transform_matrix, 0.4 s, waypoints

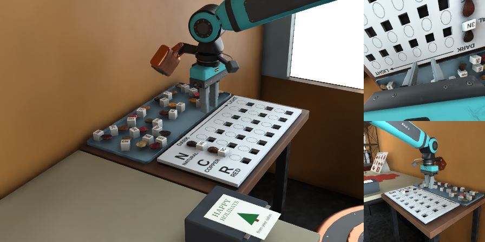R 587 -77 69, 0 1 -100, 41 91 0, 33. Base. Camera 408 996 589, 21 -86 -46, -98 -22 -3
matrix: -0.913 0.409 -0.004 0.587 0.409 0.913 0.007 -0.077 0.006 0.004 -1.000 0.069; gripper: 0.033
base: 0.000 0.000 0.000

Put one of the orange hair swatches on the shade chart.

matrix: -0.891 0.453 -0.005 0.627 0.453 0.891 -0.003 -0.181 0.003 -0.005 -1.000 0.060
